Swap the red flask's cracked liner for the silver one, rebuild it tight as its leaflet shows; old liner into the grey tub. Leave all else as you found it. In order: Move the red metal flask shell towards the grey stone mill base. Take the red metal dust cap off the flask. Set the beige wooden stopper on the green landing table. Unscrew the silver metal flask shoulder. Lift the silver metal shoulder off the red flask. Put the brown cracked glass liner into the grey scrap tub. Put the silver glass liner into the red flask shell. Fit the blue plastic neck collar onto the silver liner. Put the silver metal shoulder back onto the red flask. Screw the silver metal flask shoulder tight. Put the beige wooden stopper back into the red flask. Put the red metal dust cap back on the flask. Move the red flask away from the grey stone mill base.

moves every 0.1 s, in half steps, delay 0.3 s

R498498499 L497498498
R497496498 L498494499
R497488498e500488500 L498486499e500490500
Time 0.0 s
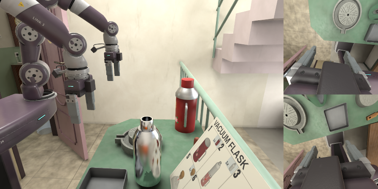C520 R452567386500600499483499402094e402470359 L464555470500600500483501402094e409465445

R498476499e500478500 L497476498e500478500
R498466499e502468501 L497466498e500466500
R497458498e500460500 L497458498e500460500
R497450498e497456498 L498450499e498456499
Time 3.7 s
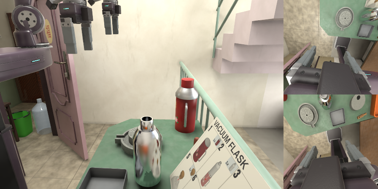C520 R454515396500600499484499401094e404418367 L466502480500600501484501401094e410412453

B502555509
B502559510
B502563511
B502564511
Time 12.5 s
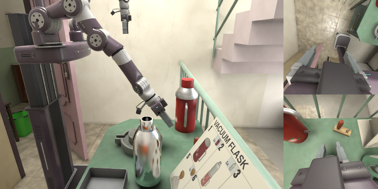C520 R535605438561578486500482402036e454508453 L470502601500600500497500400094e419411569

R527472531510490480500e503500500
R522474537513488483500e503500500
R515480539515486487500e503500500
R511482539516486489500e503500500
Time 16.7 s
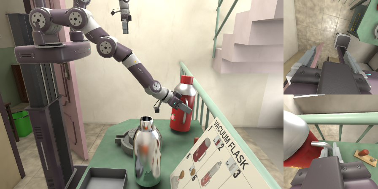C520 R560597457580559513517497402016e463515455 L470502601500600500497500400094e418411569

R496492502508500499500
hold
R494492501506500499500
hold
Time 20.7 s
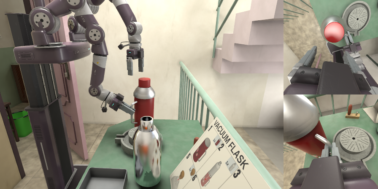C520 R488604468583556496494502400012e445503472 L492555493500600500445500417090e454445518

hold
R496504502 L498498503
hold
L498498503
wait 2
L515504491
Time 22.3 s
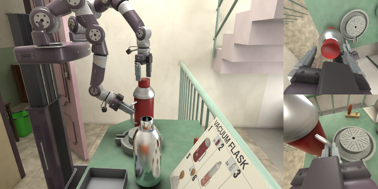C520 R488604468582557496495502400012e445502472 L503562485499600501444500417090e460459514

hold
hold
hold
L499498502500500500460
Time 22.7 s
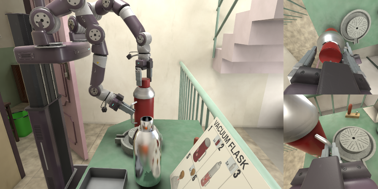C520 R488604468582557496494502400012e445502472 L503567485500600500444500417090e461463513

L499498502500500500460
L499500502500500500460
L499500502500500500460
L499500502500500500490
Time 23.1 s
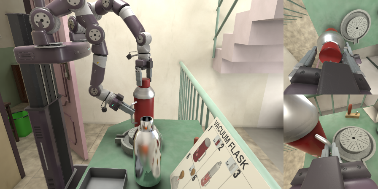C520 R488604468582557496494502400012e445502472 L503567485500600500444500417072e461463513

L499500502500500500490
L499492502500500500490
L499478502
L499460502
L496452502
L496450502
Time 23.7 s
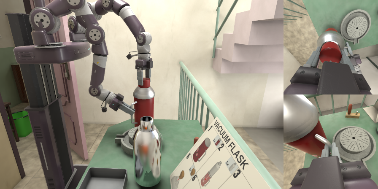C520 R488604469582557496495502400012e445502472 L503566485500600500444500417064e461463513

L499452502
L499466502
L499484502
hold
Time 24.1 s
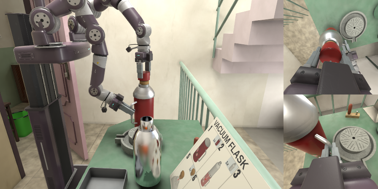C520 R488604469582557496495501400012e445503472 L503556485500600500444500417064e459456515

hold
R500504503498500503524 L487492520498498499500
L473488545498494499500
R499502502498500503500 L462486569500490500500
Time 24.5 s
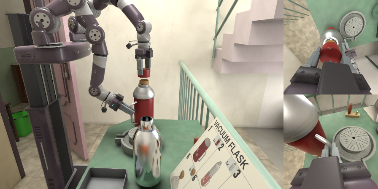C520 R488604469582557496495501400012e445503472 L503553485500600500444500417064e458453515

L455486584502488501500
L448492591502486501500
L445498594502484501500
L446506592502484501500
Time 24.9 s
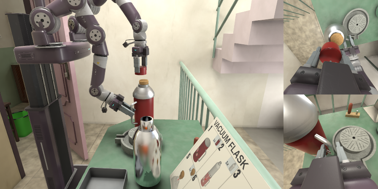C520 R488605469582558496495500400036e445503473 L497551496501600499449500414064e456446520

R496496502 L446514592502482501500
R480486503500494500500 L450520588502480501500
R461472505500486500500e503480487 L453522580502482501500e502498524
R447460507500480500500 L462520562502486501500
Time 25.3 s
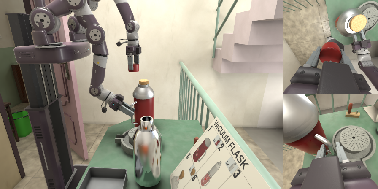C520 R488605469581558496495500400036e445503473 L487552516500600499459499409064e453437530

R443450509500478500540e516464479 L473516545500488500500e505502516
R461438511500482510500 L484508523
R491430515498486519500 L494502508
R517424518496490528500
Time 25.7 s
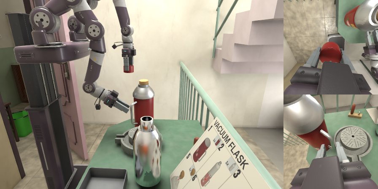C520 R479598470581559504505500400036e445498471 L478557532500600499471499404064e453435538

R531420519496494532500
R534418521494496534500
R534416521496496535500
R535414520496496535500
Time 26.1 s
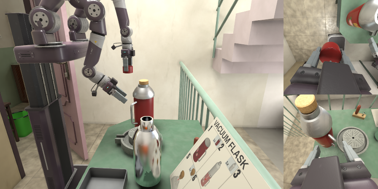C520 R478583473570571510515500401076e449478469 L477558533500600499473499404064e454435540

R535416520494496534500
R535418520493496535500
R535422520493496535500
R536442523493496535500e498472506
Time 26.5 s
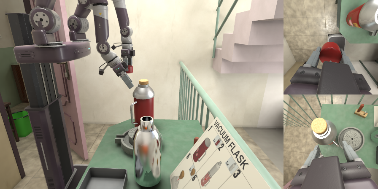C520 R486565477549586509518500402076e445449470 L477558534500600499473499404064e454435540

R537462524493498535500
R538492522493498535500e515506507 Le508498496
R540516521494496534500e562546518 Le508496499
R532532517494496528500
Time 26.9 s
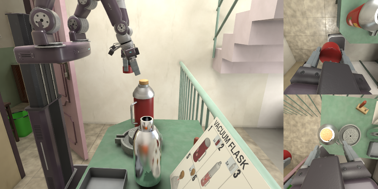C520 R494551481525597505520500402076e442436471 L477558533500600499473500404064e454436540

R523534513495498519500
R509518507498500509500
hold
hold
